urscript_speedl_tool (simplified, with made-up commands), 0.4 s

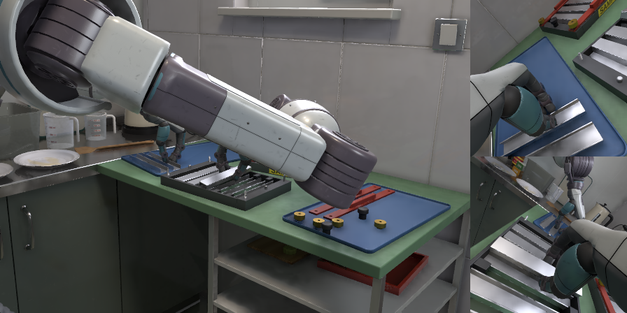R -3 430 1375, -18 97 17, -76 -25 60, 25, tips 22 36 153, 30 80 154, 6 81 154. L -204 451 1573, -5 100 -4, -78 -7 -63, 7, tips 21 -44 153, 29 -72 155, 6 -72 155. Base. Camera 477, 1 27 96, 100 -2 0

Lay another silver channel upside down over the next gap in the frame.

right: speedl(in_tool([-0.002, 0.001, 0.015, -0.01, 0.07, 0.02]), a=5)
right: rq_move(234)
right: set_thumb([0.000, 0.000, 0.000])
right: set_index([0.000, 0.000, 0.000])
right: set_middle([0.000, 0.000, 0.000])
left: speedl(in_tool([0.000, 0.000, 0.000, 0.00, 0.00, 0.00]), a=5)
left: rq_move(240)
left: set_thumb([0.000, 0.000, 0.000])
left: set_index([0.000, 0.000, 0.000])
left: set_middle([0.000, 0.000, 0.000])
set_base([0.000, 0.000, 0.000])
